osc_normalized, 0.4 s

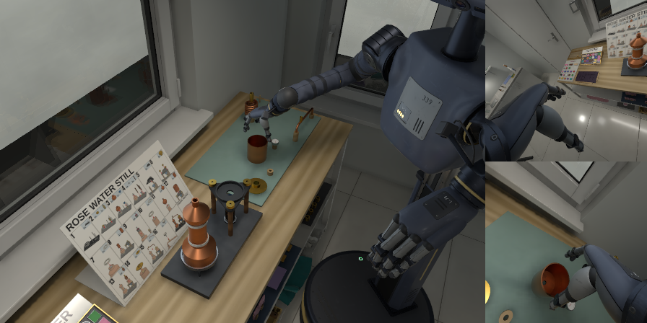R 335 -492 129, 0 0 -100, 54 -84 0, 93, tips 15 -7 124, 24 101 126, 6 101 125, -10 40 66, -22 39 60. L 410 351 521, 0 0 -100, -100 0 0, 96, tips 15 12 123, 21 -106 124, 4 -106 125, -13 -107 122, -28 -104 102. Base. Camera 810 645 1077, -26 -70 -66, -94 33 2

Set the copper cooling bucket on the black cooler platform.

[-0.001, 0.000, -0.047, 0.000, 0.000, 0.000, -0.94, 0.000, 0.000, 0.000, 0.000, 0.000, 0.000, 0.000, 0.000, 0.000, 0.000, 0.000, 0.000, 0.000, 0.000, 0.000, 0.000, 0.000, 0.000, 0.000, 0.000, 0.000, -1.00, 0.000, 0.000, 0.000, 0.000, 0.000, 0.000, 0.000, 0.000, 0.000, 0.000, 0.000, 0.000, 0.000, 0.000, 0.000, 0.000, 0.000, 0.000]
